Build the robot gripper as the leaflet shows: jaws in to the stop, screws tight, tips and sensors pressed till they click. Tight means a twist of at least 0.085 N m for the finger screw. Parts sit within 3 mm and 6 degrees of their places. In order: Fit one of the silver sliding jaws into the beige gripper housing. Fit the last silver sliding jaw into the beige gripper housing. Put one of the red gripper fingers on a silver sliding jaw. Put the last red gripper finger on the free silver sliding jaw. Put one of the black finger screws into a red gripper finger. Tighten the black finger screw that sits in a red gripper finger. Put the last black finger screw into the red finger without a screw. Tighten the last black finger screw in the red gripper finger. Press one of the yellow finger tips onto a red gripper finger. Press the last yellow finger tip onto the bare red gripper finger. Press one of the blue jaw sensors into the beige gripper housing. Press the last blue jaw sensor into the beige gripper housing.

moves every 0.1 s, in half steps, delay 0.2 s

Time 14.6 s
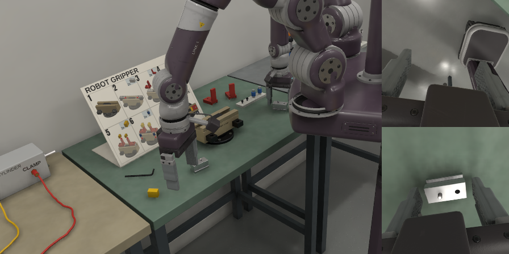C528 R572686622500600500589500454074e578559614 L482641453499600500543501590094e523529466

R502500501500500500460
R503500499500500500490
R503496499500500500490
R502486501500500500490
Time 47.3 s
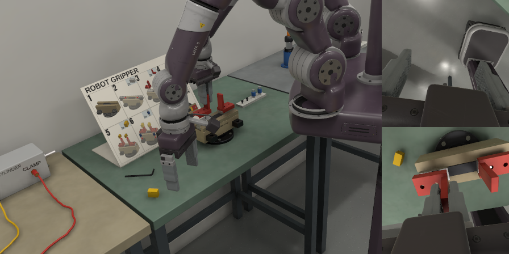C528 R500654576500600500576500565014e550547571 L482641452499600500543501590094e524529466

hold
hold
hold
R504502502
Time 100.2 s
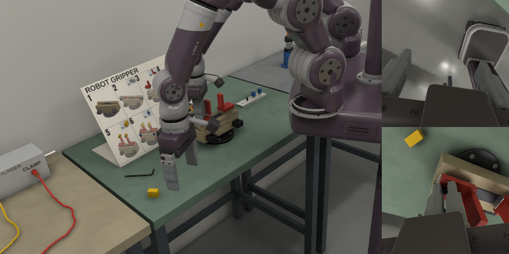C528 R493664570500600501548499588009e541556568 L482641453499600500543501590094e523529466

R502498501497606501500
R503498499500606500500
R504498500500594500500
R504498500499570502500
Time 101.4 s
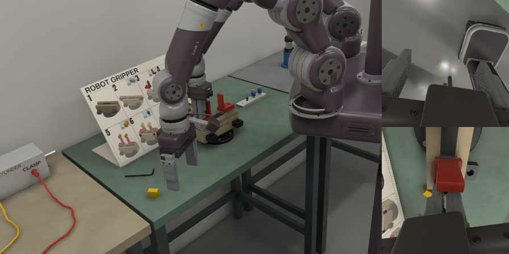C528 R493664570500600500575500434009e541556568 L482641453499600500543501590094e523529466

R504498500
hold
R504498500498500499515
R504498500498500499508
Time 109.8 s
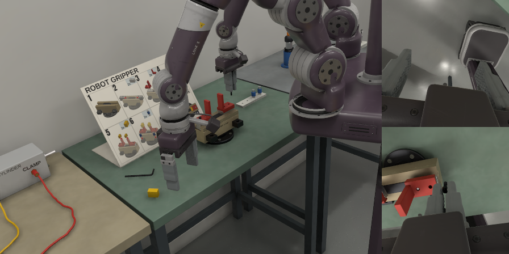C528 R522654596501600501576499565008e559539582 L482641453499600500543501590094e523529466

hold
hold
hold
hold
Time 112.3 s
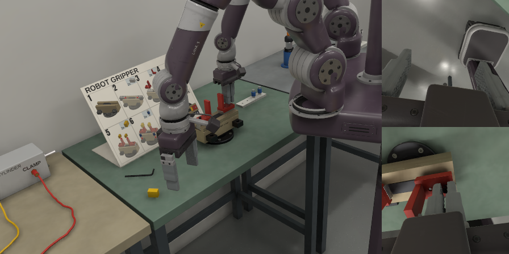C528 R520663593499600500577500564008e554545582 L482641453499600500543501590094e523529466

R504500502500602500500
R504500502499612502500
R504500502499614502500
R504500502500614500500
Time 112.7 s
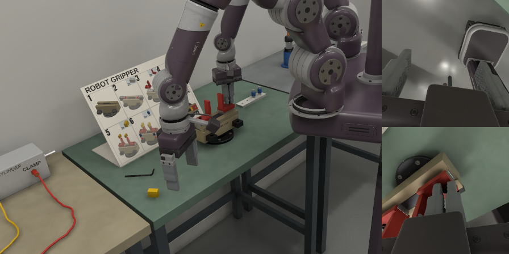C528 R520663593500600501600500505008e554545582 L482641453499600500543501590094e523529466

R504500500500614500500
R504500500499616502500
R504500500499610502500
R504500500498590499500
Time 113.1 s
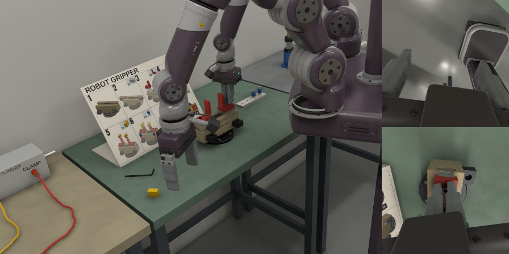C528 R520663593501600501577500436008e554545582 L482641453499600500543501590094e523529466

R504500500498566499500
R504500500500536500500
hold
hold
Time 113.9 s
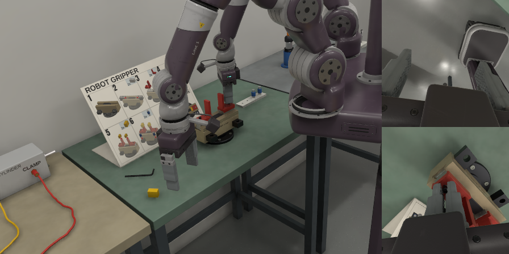C528 R520663593501600501514501401009e554545582 L482641453499600500543501590094e523529466

hold
R501498503500486500500
R501500503500462500500
R501500503500434500500
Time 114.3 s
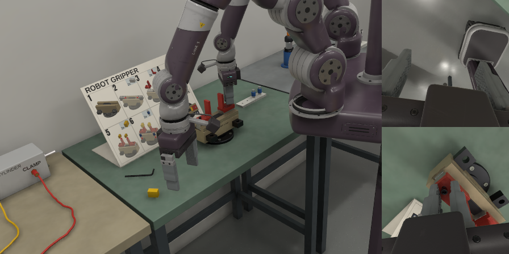C528 R521663593501600501515501401017e554545582 L482641453499600500543501590094e523529466

R501500503500406500500
R502498501500388500500
R502498501500384500500
R502498501500382500500
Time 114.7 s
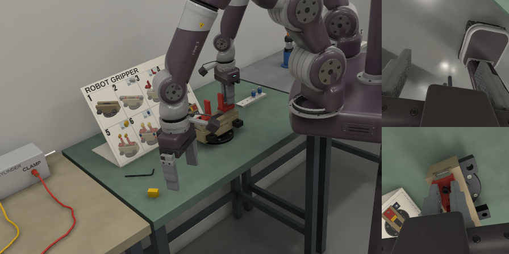C528 R520663593501600501565500424017e554545582 L482641453499600500543501590094e523529466

R502498501500382500500
R502498501500382500500
R502498501501384498500
R504500502501382498500
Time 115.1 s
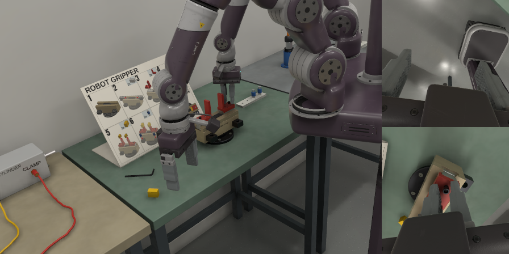C528 R520663593500600501600500501017e554545582 L482641453499600500543501590094e523529466

R504500500500384500500
R504500500500382500500
R502498501500382500500
R502498501500384500500
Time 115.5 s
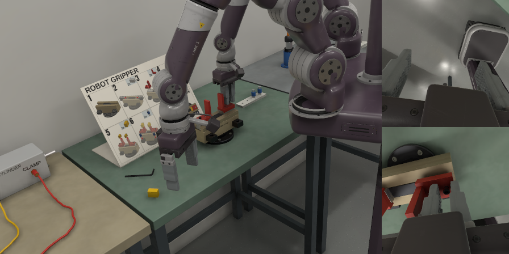C528 R520663593499600500563500577017e554545583 L482641453499600500543501590094e523529466

R502498501502384501500
R504498502502382501500
R503498499500382500500
R503500499500382500500
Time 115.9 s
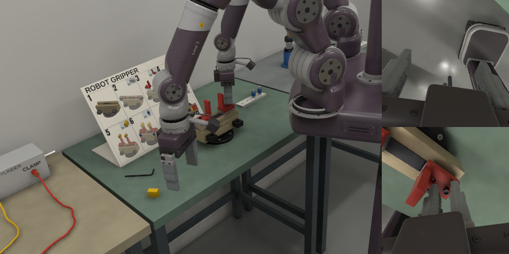C528 R520663593499600500482500598017e554545583 L482641453499600500543501590094e523529466

R502500501502382501500
R504498502502384501500
R504498502502384501500
R502498501501384498500
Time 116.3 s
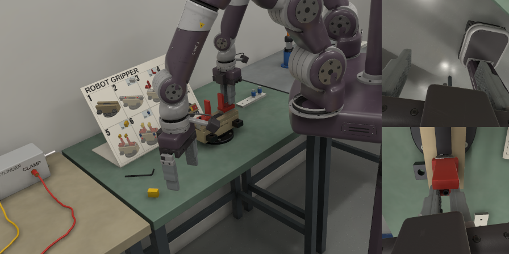C528 R520663593499600499413500549017e554545583 L482641453499600500543501590094e523529466

R502498501501382498500
R502498501500396500500
R504500502499418502500
R504500502499448502483
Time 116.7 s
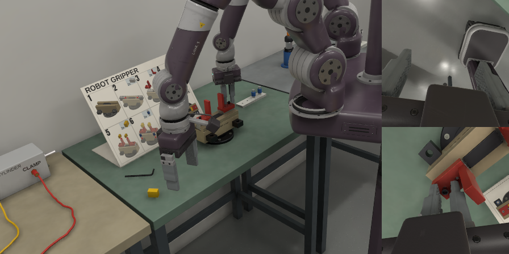C528 R520663593501600499406501466017e554545583 L482641453499600500543501590094e523529466

R502498501502478501500
R502498501
hold
R502498501500512500500
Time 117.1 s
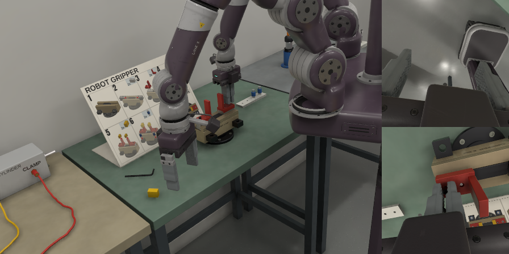C528 R520663593501600500422501438008e554545583 L482641453499600500543501590094e523529466

R502498501499534502500
R503498499499562502500
R503498499498588499500
R502498501498604499500
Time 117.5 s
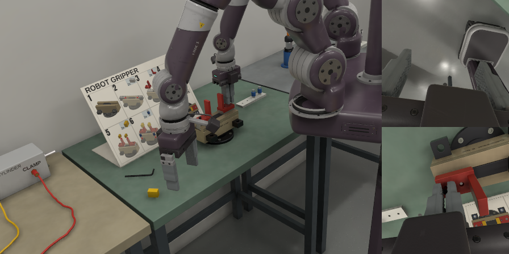C528 R520663593500600499412500452008e554545583 L482641453499600500543501590094e523529466

R502498501500606500500
R502498501500608500500
R502498501499610502500
R502498501499610502500
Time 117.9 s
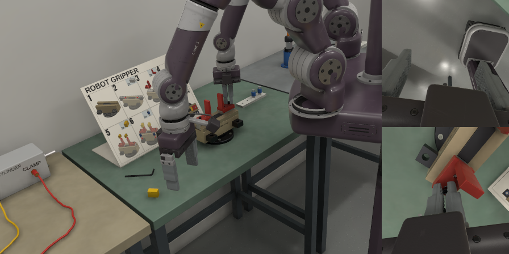C528 R520663593500600499403500526008e554545583 L482641453499600500543501590094e523529466

R502498501500608500500
R502498501498608499500
R502498501497608501500
R504498500499608502500
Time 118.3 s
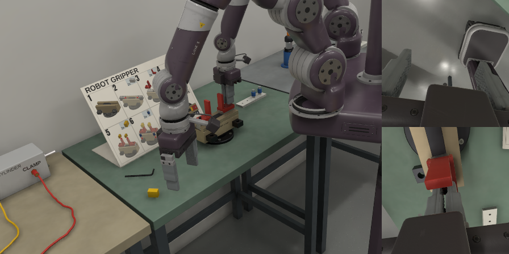C528 R520663593500600500453500588008e554545583 L482641453499600500543501590094e523529466

R504500500499608502500
R502500501499608502500
R502500501498610499500
R502500501497608501500
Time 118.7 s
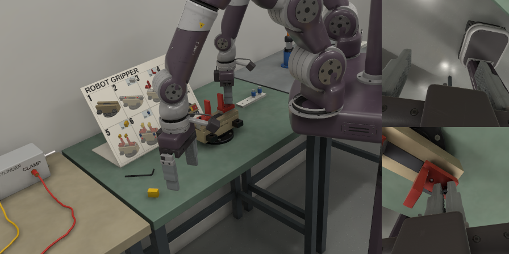C528 R520663593499600501531500595008e554545583 L482641453499600500543501590094e523529466

R502500501499608502500
R502500501499608502500
R502500501499610502500
R502500501499610502500
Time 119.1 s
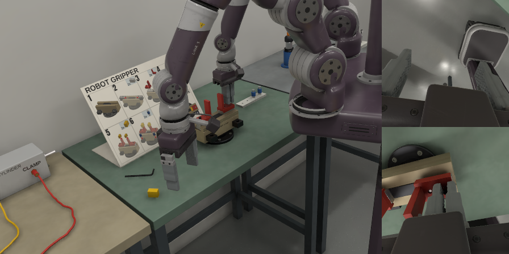C528 R520663593500600501590500543008e554545582 L482641453499600500543501590094e523529466

R503500499499608502500
R503500499499608502500
R502500501499610502500
R502500501497608501500
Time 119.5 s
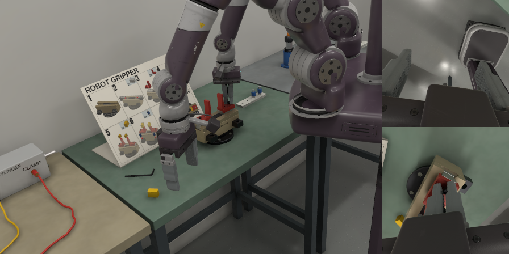C528 R520663593500600501593500464008e554545582 L482641453499600500543501590094e523529466

R502500501499608502500
R502500501500596500500
R502500501500574500500
R502500501500548500500
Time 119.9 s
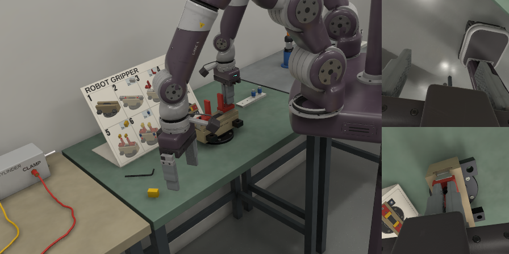C528 R520663593501600501540500408008e554545583 L482641453499600500543501590094e523529466

R502500501499522502500
hold
R502500501500500500500
hold
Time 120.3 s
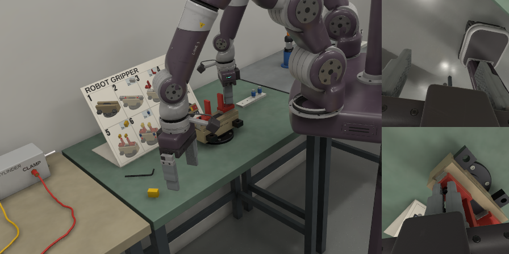C528 R520663593501600500510500401008e554545583 L482641453499600500543501590094e523529466

hold
R502500501500500500515
R502500501500500500509
hold
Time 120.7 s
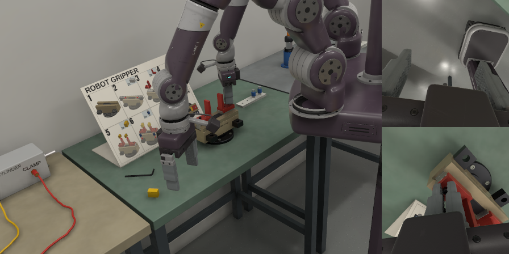C528 R520663593501600500510500401008e554546583 L482641453499600500543501590094e523529466

hold
R504498500500486500500
R504498500500464500500
R502498501500434500500
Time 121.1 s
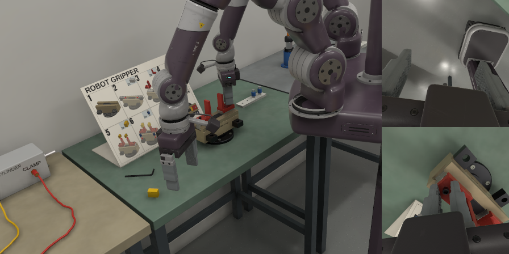C528 R520663593501600500511500401017e554546583 L482641453499600500543501590094e523529466

R502500501500406500500
R502500501500388500500
R502498501500384500500
R502498501499382502500
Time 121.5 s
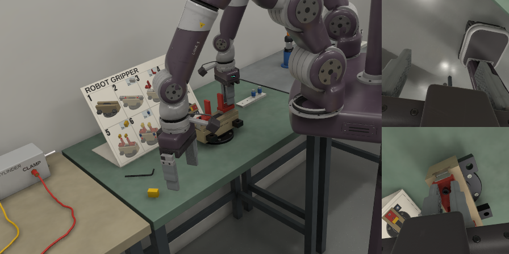C528 R520663593501600501562500422017e553546582 L482641453499600500543501590094e523529466

R502498501500382500500
R504498502500384500500
R502500501500382500500
R502500501500382500500
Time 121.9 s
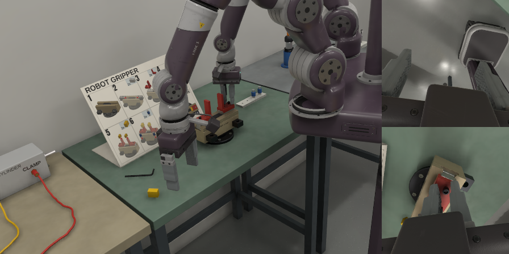C528 R520663593500600501600500498017e554545582 L482641453499600500543501590094e523529466

R502498501502384501500
R504498500502382501500
R504498500500382500500
R502498501501384498500
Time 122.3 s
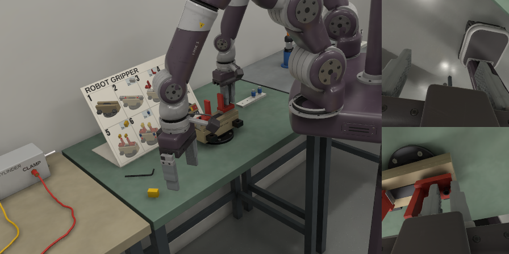C528 R520663593499600501566500575017e554545583 L482641453499600500543501590094e523529466

R502500501503382499500
R502500501500382500500
R502498501500384500500
R502498501500382500500
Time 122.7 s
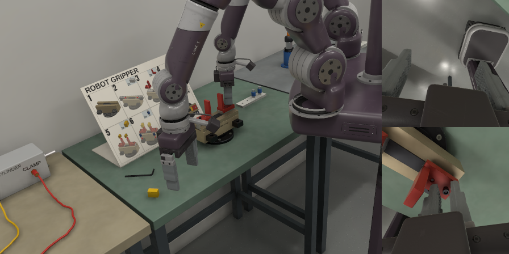C528 R520663593499600500485500599017e554545583 L482641453499600500543501590094e523529466

R504498500502384501500
R504498500502382501500
R504498502500382500500
R502500501500384500500
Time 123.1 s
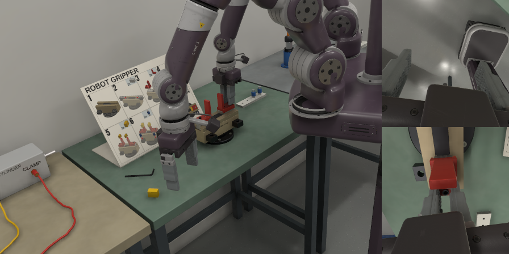C528 R520663593499600499415500552017e554545583 L482641453499600500543501590094e523529466

R502500501502382501500
R502498501502394501500
R504498502500418500500
R504498502500450500483
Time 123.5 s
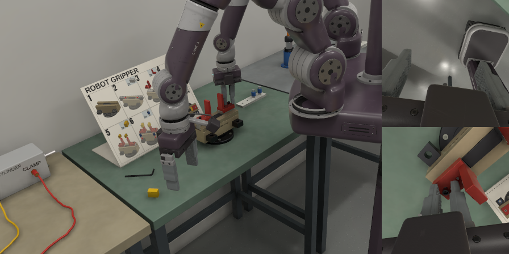C528 R520663593500600499405500469017e554545583 L482641453499600500543501590094e523529466

R502498501500478500500
hold
hold
R502498501500512500500
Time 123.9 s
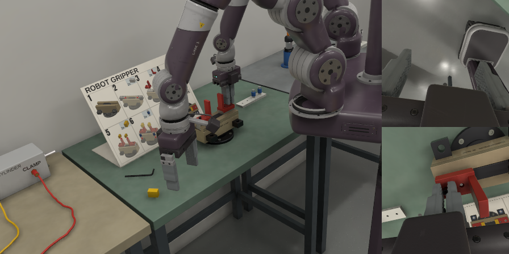C528 R520663593501600499419500441009e554546583 L482641453499600500543501590094e523529466

R502498501500534500500
R502498501499560502500
R502498501499586502500
R502498501500604500500
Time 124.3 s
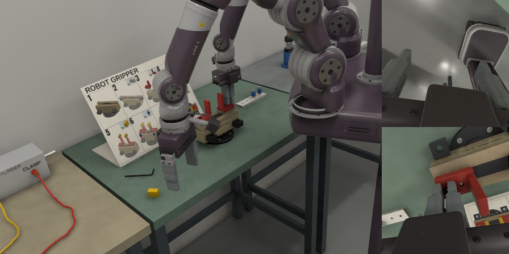C528 R520663593501600499413501451009e553546583 L482641453499600500543501590094e523529466

R502498501500608500500
R503498499500608500500
R503498499500606500500
R502500501499606502500
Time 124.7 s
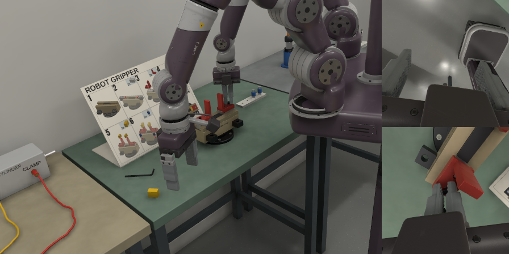C528 R520663593500600499404500530009e554545583 L482641453499600500543501590094e523529466

R504500502497608501500
R504500502497610501500
R504500502500608500500
R502500501500608500500
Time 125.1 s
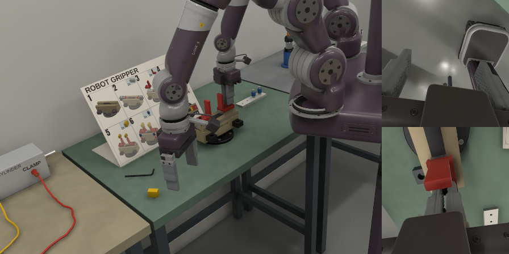C528 R520663593499600499454500589009e554545583 L482641453499600500543501590094e523529466

R502500501497610501500
R503500499497608501500
R503500499500608500500
R503500499500608500500
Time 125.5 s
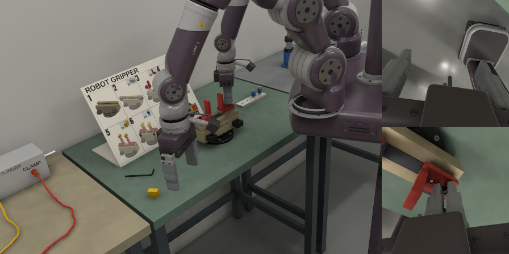C528 R520663593499600500533500594009e554545583 L482641453499600500543501590094e523529466

R503500499497608501500
R503500499497608501500
R503500499499608502500
R503500499499610502500
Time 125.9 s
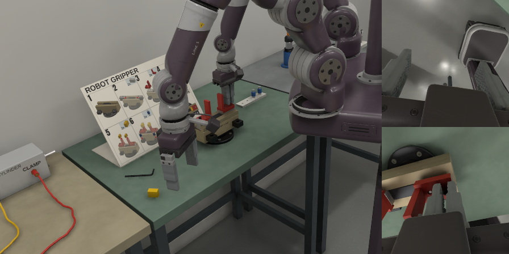C528 R520664593500600501591500542009e553545583 L482641453499600500543501590094e523529466

R503500499499608502500
R503500499499608502500
R503500499499610502500
R503500499499608502500
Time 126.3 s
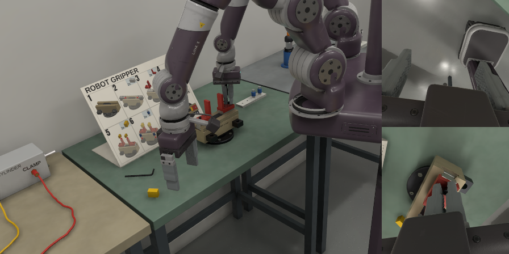C528 R520664593501600501593500464009e553545582 L482641453499600500543501590094e523529466

R502500501499608502500
R502500501497596501500
R502500501500576500500
R502500501500546500500
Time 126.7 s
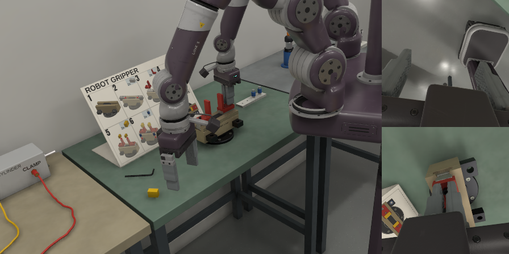C528 R520664593501600500539500408009e553546583 L482641453499600500543501590094e523529466

R502500501500520500500
hold
hold
R502500501499498502514
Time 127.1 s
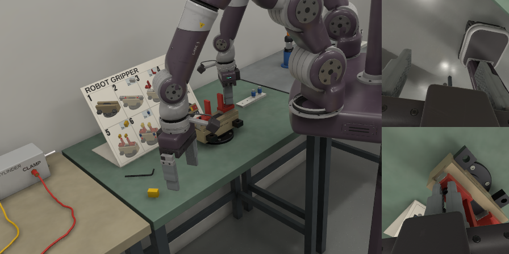C528 R520664593501600500510500401009e553546583 L482641453499600500543501590094e523529466

R502500501499498502509
R502500501500500500500
hold
R502498501500496500500
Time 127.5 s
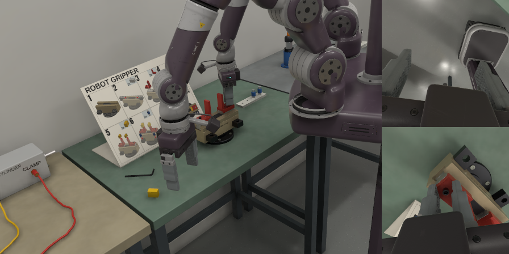C528 R520664593501600500511500401019e553546583 L482641453499600500543501590094e523529466

R502496501500476500500
R502496501500450500500
R502498501500418500500
R502498501500394500500
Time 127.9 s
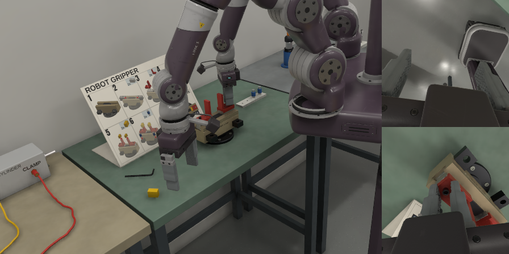C528 R520664593501600500523500403018e553546583 L482641453499600500543501590094e523529466

R502498501500386500500
R502498501500384500500
R504500500500384500500
R504500500500382500500
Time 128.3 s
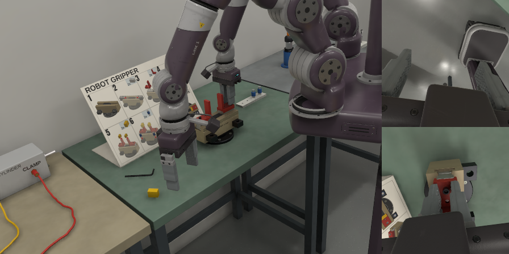C528 R520663593501600501584500446018e553545582 L482641453499600500543501590094e523529466

R502498501500382500500
R502498501500384500500
R502500501500384500500
R502500501500382500500
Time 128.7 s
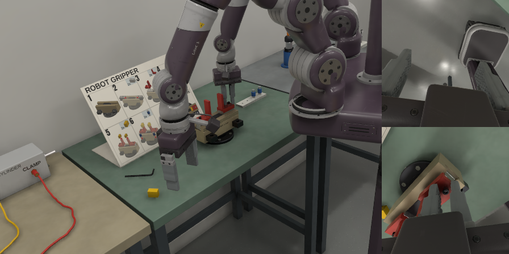C528 R520663593500600501598500519018e553545582 L482641453499600500543501590094e523529466

R502498501502384501500
R504498502502384501500
R504498500500384500500
R503498499501382498500
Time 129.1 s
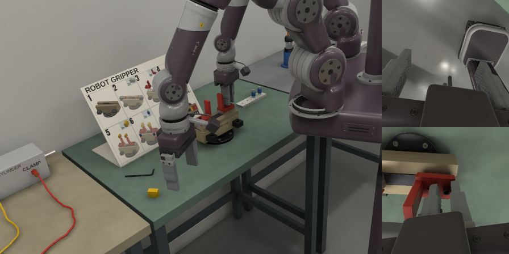C528 R520664593499600501539500592018e554545583 L482641453499600500543501590094e523529466

R502498501501382498500
R502500501500382500500
R502500501500382500500
R504498502502384501500
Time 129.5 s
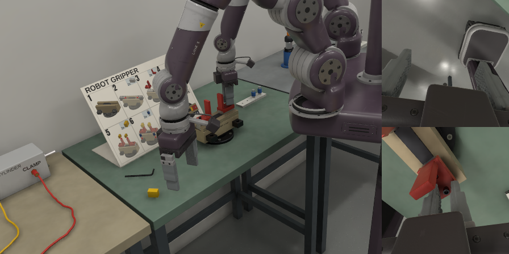C528 R520663593500600499454501589018e553545583 L482641453499600500543501590094e523529466

R504498502502382501500
R504498502500382500500
R502498501500382500500
R502498501500388500500
